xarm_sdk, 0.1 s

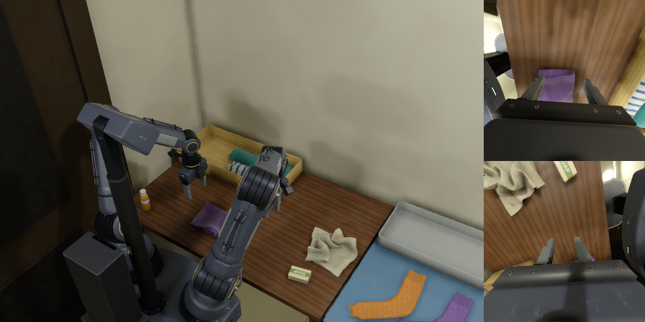R 415 -166 181, -5 0 -100, -96 27 5, 39. L 417 172 118, 0 0 -100, 100 0 0, 78. Base. Camera -607 -828 1376, 62 47 -63, 57 -82 -5
right.set_servo_cartesian([415.1, -165.9, 181.4, 177.1, -0.8, -105.6])
right.set_gripper_position(302)
left.set_servo_cartesian([417.3, 172.2, 117.8, 179.9, 0.1, 90.1])
left.set_gripper_position(599)
base.move(0.0, 0.0, 0.0)

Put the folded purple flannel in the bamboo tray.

left.set_servo_cartesian([410.2, 142.3, 102.1, 179.9, 0.2, 90.2])
